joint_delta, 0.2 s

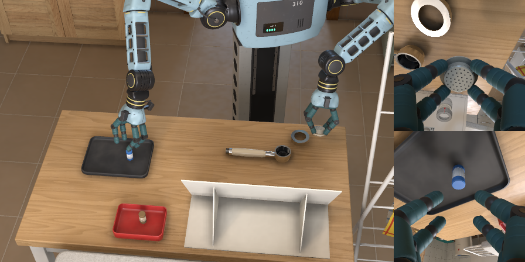R joints 3 131 -46 115 -91 28 161, 354 -587 89, 27 -33 -91, 78 63 0, 36, tips 19 -27 131, 19 26 131, -19 26 131, -19 -26 131. L joints 124 20 -128 116 -92 44 168, 454 21 101, 32 -18 -93, 29 95 -9, 25, tips 19 20 131, 19 -21 131, -19 -19 131, -19 19 131. Torso joints 682. Base. Camera 1709 -601 1562, -67 12 -73, 21 98 -3

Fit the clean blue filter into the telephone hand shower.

R465457514463460493524501t500499500i500501500m500500500r500500500 L500500500500500500500485t499491497i500515495m500513495r500487495 B500500500
